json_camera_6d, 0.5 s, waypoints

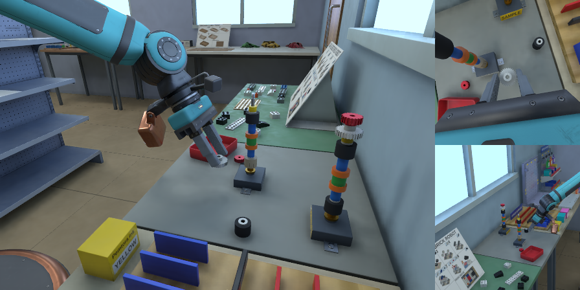R 0 22 551, 50 84 20, -34 41 -85, 37. Camera 351, -2 -90 -43
{"arm": {"position": [0.000, 0.022, 0.551], "rotation": [0.795, -0.352, -0.494, -0.345, 0.408, -0.845], "gripper": 0.037}}

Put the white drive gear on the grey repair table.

{"arm": {"position": [-0.003, 0.097, 0.571], "rotation": [0.811, -0.371, -0.452, -0.292, 0.414, -0.862], "gripper": 0.033}}
